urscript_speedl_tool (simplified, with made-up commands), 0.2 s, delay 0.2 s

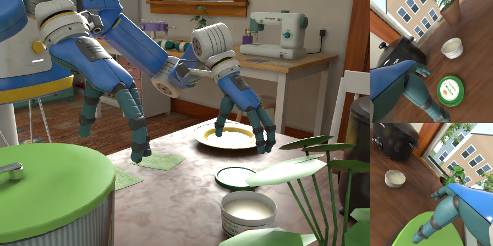R -100 183 474, 0 100 0, 78 0 -62, 96, tips 15 -12 123, 21 106 124, 4 106 125. L 119 284 730, 1 100 -1, -66 1 75, 96, tips 15 15 121, 21 -105 123, 4 -109 123. Camera 368, 0 32 95, 100 -1 0

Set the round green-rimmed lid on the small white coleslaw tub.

right: speedl(in_tool([-0.002, 0.001, -0.001, 0.00, 0.00, 0.00]), a=5)
right: rq_move(0)
right: set_thumb([0.000, 0.000, 0.000])
right: set_index([0.000, 0.000, 0.000])
right: set_middle([0.000, 0.000, 0.000])
left: speedl(in_tool([0.011, -0.004, 0.043, 0.00, 0.00, 0.00]), a=5)
left: rq_move(0)
left: set_thumb([0.000, 0.000, 0.000])
left: set_index([0.000, 0.000, 0.000])
left: set_middle([0.000, 0.000, 0.000])
